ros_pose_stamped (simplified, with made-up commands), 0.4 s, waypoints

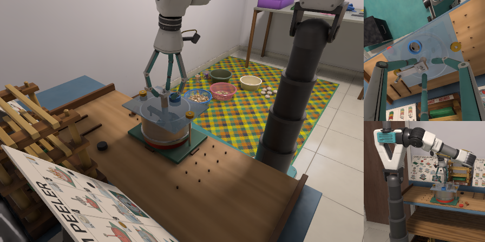R 422 -282 204, 3 -12 -99, 84 55 -4, 44, tips 0 -29 199, 25 14 199, -25 15 199. Base. Camera 866 172 567, -60 -53 -60, -65 76 -2
pose: {position: {x: 0.4224, y: -0.2818, z: 0.2044}, orientation: {x: 0.473, y: 0.879, z: -0.048, w: 0.041}}
gripper: {position: 0.0441}
thumb: {thumb_x: 0.0000, thumb_y: -0.0287, thumb_z: 0.1993}
index: {index_x: 0.0245, index_y: 0.0137, index_z: 0.1991}
middle: {middle_x: -0.0246, middle_y: 0.0146, middle_z: 0.1991}
base: {forward: 0.0000, left: 0.0000, turn_left: 0.000}

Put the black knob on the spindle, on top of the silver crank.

pose: {position: {x: 0.4642, y: -0.3189, z: 0.2236}, orientation: {x: 0.469, y: 0.881, z: -0.045, w: 0.035}}
gripper: {position: 0.0483}
thumb: {thumb_x: 0.0000, thumb_y: -0.0307, thumb_z: 0.1993}
index: {index_x: 0.0265, index_y: 0.0147, index_z: 0.1991}
middle: {middle_x: -0.0266, middle_y: 0.0156, middle_z: 0.1991}
base: {forward: -0.0001, left: 0.0000, turn_left: 0.000}
